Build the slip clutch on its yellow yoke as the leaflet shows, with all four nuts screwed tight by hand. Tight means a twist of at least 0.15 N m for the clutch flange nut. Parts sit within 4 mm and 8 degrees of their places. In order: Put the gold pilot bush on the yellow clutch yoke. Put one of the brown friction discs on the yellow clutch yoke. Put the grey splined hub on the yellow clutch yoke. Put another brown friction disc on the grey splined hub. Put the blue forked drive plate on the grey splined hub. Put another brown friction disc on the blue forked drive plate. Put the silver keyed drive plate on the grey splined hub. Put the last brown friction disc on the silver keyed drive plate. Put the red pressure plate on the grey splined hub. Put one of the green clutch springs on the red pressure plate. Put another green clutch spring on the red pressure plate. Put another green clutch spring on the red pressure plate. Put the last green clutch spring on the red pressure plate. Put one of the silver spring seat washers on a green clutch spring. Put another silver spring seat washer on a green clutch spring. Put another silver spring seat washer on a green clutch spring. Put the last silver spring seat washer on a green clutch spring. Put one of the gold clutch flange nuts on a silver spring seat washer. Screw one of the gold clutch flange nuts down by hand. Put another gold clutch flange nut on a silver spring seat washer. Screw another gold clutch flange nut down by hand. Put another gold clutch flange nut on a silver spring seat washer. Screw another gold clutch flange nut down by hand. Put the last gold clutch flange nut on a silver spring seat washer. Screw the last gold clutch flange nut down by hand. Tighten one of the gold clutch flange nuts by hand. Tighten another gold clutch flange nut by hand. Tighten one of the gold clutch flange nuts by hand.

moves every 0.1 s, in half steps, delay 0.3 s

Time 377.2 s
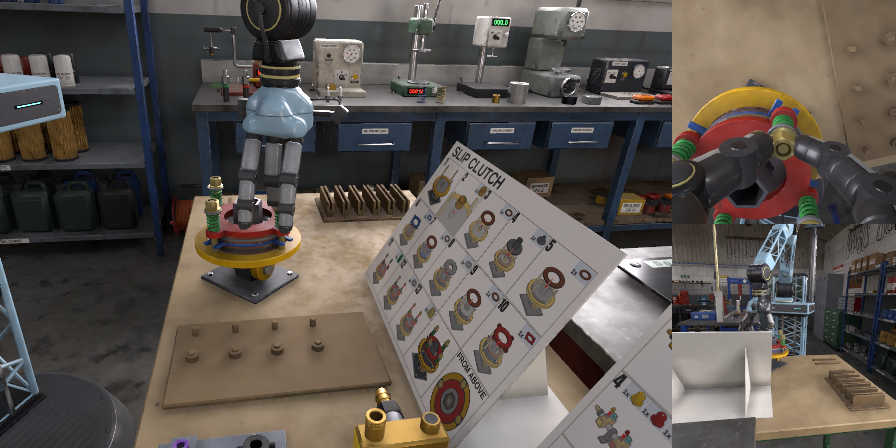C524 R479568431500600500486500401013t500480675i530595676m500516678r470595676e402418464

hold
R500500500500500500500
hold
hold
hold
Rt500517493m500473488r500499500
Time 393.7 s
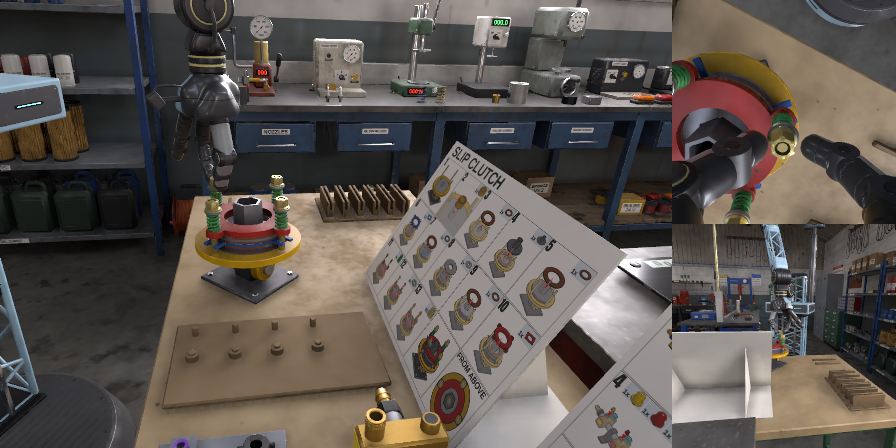C524 R447568455500600500445500584022t500476676i530621660m500522678r470625657e382405430

R500500500500532500500t500516493i500498501m500478489r500493506
R500500500500540500500t500520492i500494505m500473487r500493506
R500500500500540500500i500493505m500475488r500492506
R500498500500540500500t500520492i500494504m500473487r500492506
R500498500500540500500i500495503r500492506
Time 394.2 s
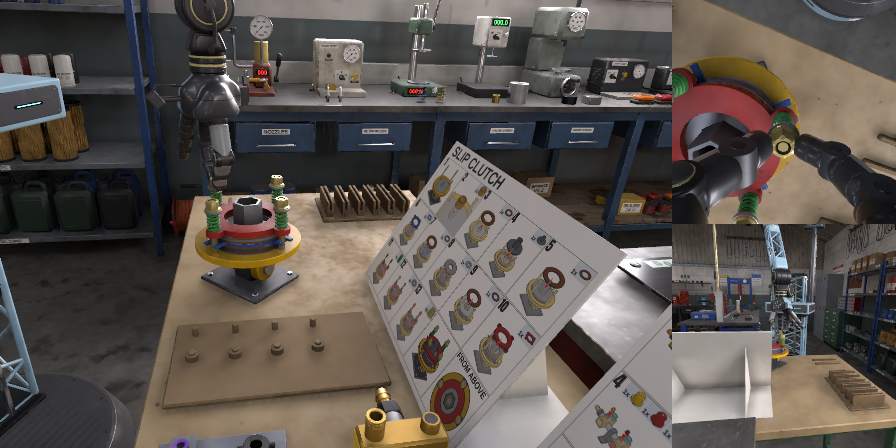C524 R447568454500600500455500589014t500480676i530619662m500517678r470623659e382405432

R500498500500536500500t500519492r500492505
R500498500500530500500i500502498r500492505
R500498500500526500500r500492505
R498498501500526500500i500505497r500492505
R498498501500528500500r500492504
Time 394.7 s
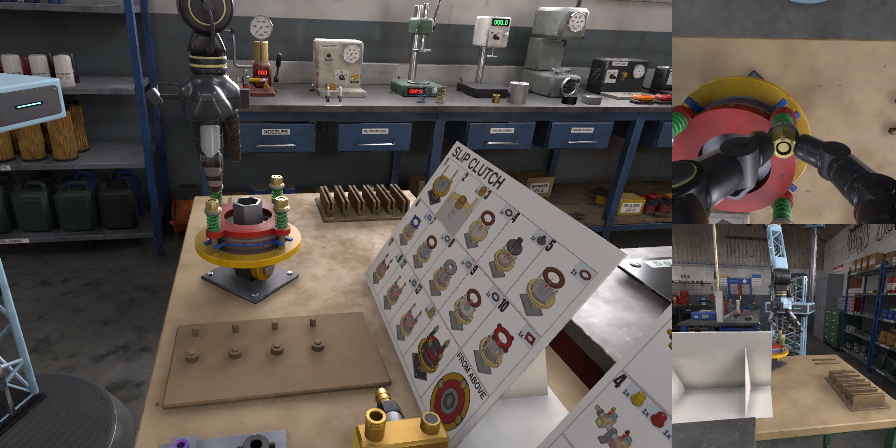C524 R447568454500600500489500599013t500481676i530604673m500517678r470611668e382404436

R498498501500528500500
R498498501500528500500
R498498501500528500500r500496501
R498498501500528500500
R498498501500526500500
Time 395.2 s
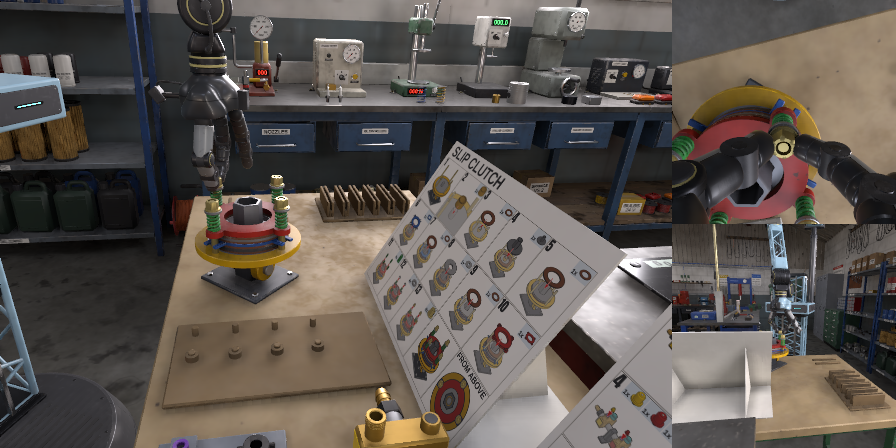C524 R447568454500600500513500599013t500481676i530607671m500517678r470598675e382404439

R499498502500520500500
R499500502500514500500
R499498502500510500500
R499498502500510500500
R500500500500500500500
